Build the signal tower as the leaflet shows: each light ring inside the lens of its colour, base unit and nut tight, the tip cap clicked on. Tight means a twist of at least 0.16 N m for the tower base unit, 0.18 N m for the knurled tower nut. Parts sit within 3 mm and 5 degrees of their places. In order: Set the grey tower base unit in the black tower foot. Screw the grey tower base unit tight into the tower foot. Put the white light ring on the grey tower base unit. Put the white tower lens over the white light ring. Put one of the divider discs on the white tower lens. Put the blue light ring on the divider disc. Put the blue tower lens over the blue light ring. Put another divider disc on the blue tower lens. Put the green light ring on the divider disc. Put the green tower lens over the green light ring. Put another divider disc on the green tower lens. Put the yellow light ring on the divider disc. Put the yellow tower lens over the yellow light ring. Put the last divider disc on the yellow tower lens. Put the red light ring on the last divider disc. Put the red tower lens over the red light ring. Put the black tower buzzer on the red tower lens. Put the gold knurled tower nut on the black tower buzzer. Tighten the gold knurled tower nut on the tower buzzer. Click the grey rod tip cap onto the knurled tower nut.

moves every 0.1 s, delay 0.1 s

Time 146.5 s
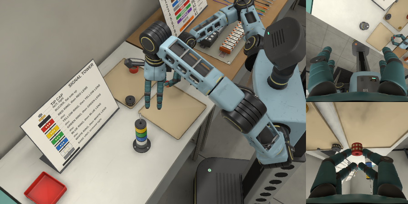C554 R515796490460577450578500437020t519482631i519518632m481511629r481491629e604741552 L503704409500600500508500600112t519566631i519434631m481434631r481566631e561676368

R472447433500489501500
R473447432500489501500
R473447432500489501500
R473447432499489501500
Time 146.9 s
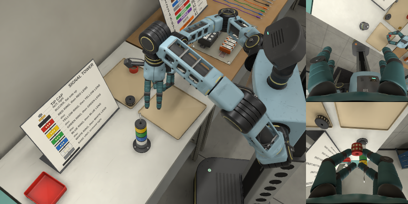C554 R506779469466577446585500447020t519482631i519518632m481511629r481491629e583752545 L502704409500600500508500600112t519566631i519434631m481434631r481566631e561676368

R473447432499489500500
R473448432500489501500
R474449432500489501500
R475458435500491501500
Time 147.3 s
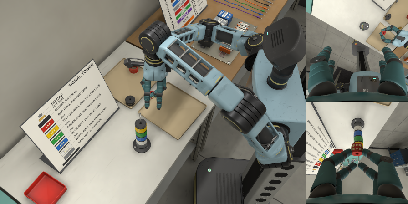C554 R497763447473577442591500458020t519482631i519518632m481511629r481491629e560751529 L502704409500600500508500600112t519566631i519434631m481434631r481566631e561676368

R477470439500494501500
R480484447
R483494456499499501500
R488500469
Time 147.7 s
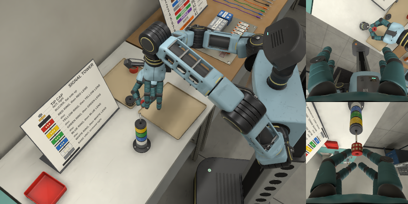C554 R489755429477577441593500463020t519482631i519518632m481511629r481491629e548746513 L502704409500600500508500600112t519566631i519434631m481434631r481566631e561675367

R493502483499500501500
hold
hold
R501500500
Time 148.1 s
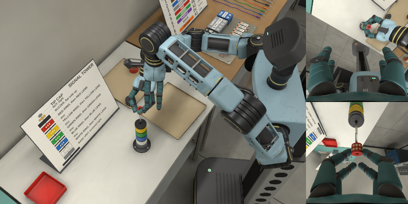C554 R487756425477577440593500464020t519482631i519518632m481511629r481491629e546746510 L502704409501600500508500600112t519566631i519434631m481434631r481566631e561675367

hold
R501500500
R501504500
R501509500
R501517500
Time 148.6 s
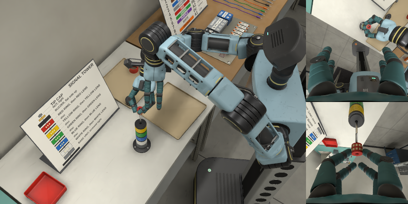C554 R487756425476576440593500464020t519482631i519518632m481511629r481491629e547746510 L502704409501600500508500600112t519566631i519434631m481434631r481566631e561676367

R501525500
R501539500
R501549500
R501547500
